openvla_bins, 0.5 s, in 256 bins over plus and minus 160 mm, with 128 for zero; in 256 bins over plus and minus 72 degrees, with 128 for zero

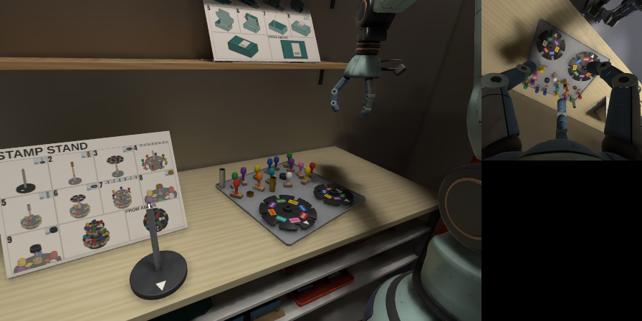R 342 -154 723, -3 91 40, -84 20 -51, 87, tips 0 -52 147, 44 26 147, -44 26 147. Base. Camera 493, 3 -91 -41

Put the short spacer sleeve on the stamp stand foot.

73 168 168 127 139 133 123 128 134 128 123 125 128 133 125 128 128 128 128
